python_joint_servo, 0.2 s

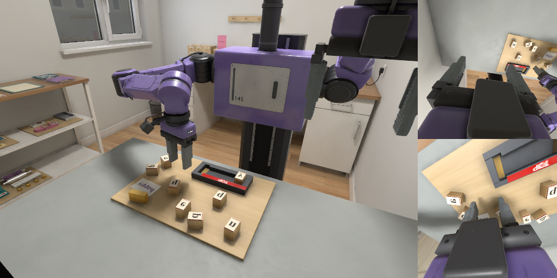R joints 80 44 103 117 -52 -121 -54, 428 -120 72, 0 1 -100, 22 98 1, 48. L joints 153 13 18 67 16 -110 46, 554 252 328, 0 0 -100, 0 -100 0, 94. Torso joints 651. Camera 889 216 436, -79 -41 -46, -47 88 1
right.servo_j([1.394, 0.766, 1.796, 2.036, -0.906, -2.120, -0.938])
right.gripper.move(0.048)
left.servo_j([2.674, 0.233, 0.311, 1.168, 0.278, -1.915, 0.803])
left.gripper.move(0.094)
torso.move(0.651)

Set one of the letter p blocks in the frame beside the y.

right.servo_j([1.269, 0.905, 1.939, 2.029, -0.906, -2.206, -1.548])
left.servo_j([2.674, 0.232, 0.311, 1.166, 0.280, -1.918, 0.804])
